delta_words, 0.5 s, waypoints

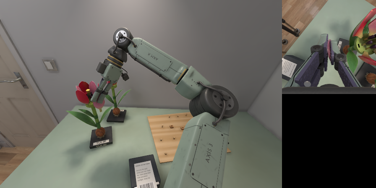R -177 237 358, -48 81 -33, -54 2 84, 3. Base. Head 14 31. Camera 591, 0 52 85, 100 0 0

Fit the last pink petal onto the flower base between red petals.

R left 31 up 22 away 28 tipaway 1 ccw 8 close 3 E499500
